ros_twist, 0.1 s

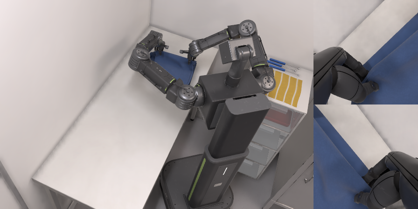R 519 -4 922, -6 4 -100, 92 -39 -7, 4, tips 11 24 104, 18 41 105, 3 40 106, -11 37 102, -23 70 92. L 629 152 921, -5 3 -100, -78 62 5, 0, tips 19 -31 103, 17 -46 106, 3 -40 106, -11 -38 102, -23 -40 92. Base. Camera -806 708 2268, 59 -24 -77, -27 -96 9

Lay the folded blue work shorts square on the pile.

right_twist: {linear: {x: 0.035, y: -0.036, z: -0.040}, angular: {x: 0.04, y: 0.08, z: -0.12}}
right_gripper: {position: 0.000}
right_thumb: {thumb_x: 0.000, thumb_y: 0.000, thumb_z: 0.000}
right_index: {index_x: 0.000, index_y: 0.000, index_z: 0.000}
right_middle: {middle_x: 0.000, middle_y: 0.000, middle_z: 0.000}
right_ring: {ring_x: 0.000, ring_y: 0.000, ring_z: 0.000}
right_little: {little_x: 0.000, little_y: 0.000, little_z: 0.000}
left_twist: {linear: {x: 0.036, y: -0.035, z: -0.043}, angular: {x: -0.04, y: 0.09, z: -0.10}}
left_gripper: {position: 0.000}
left_thumb: {thumb_x: 0.000, thumb_y: 0.000, thumb_z: 0.000}
left_index: {index_x: 0.000, index_y: 0.000, index_z: 0.000}
left_middle: {middle_x: 0.000, middle_y: 0.000, middle_z: 0.000}
left_ring: {ring_x: 0.000, ring_y: 0.000, ring_z: 0.000}
left_little: {little_x: 0.000, little_y: 0.000, little_z: 0.000}
cmd_vel: {linear: {x: 0.000, y: 0.000}, angular: {z: 0.00}}
